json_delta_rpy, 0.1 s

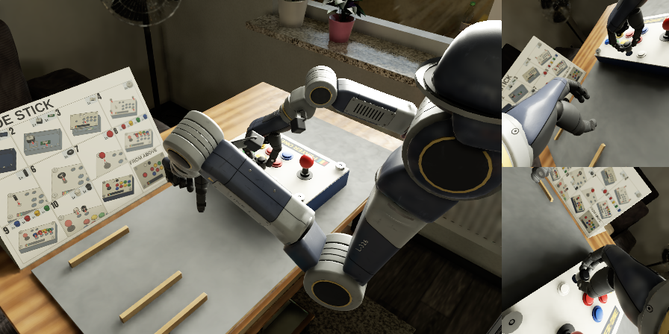R 485 22 101, 0 1 -100, 87 49 1, 16, tips 15 31 124, 24 62 126, 6 61 125, -10 43 56, -22 42 51. L 451 251 161, 0 0 -100, -87 49 0, 45, tips 15 -16 124, 24 -77 125, 6 -77 125, -10 -40 65, -22 -39 59. Base. Camera -35 630 715, 53 -58 -62, -73 -68 2

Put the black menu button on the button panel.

{"right": {"position": {"x": 0.7, "y": -0.2, "z": -2.7}, "grip": 0.01}}
